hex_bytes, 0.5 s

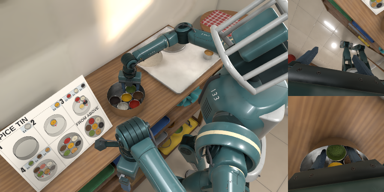R -67 970 800, 0 100 1, 99 0 -10, 62. L -24 674 257, 0 100 0, 36 0 93, 110. Base. Camera 1006, 0 79 61, 100 0 0

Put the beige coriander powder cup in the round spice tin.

8057FF6468008008006FD800800800800800800000800800800
